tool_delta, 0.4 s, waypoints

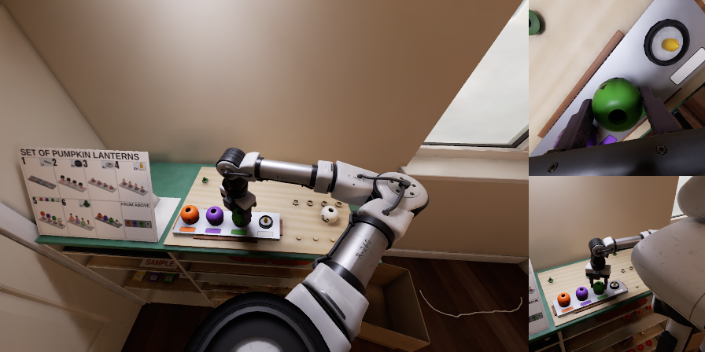R -80 511 357, 1 100 0, 76 -1 -65, 57. Base. Camera 1452, 0 68 73, 100 0 0

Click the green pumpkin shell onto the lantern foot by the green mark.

R501501514500500500490 B500500500
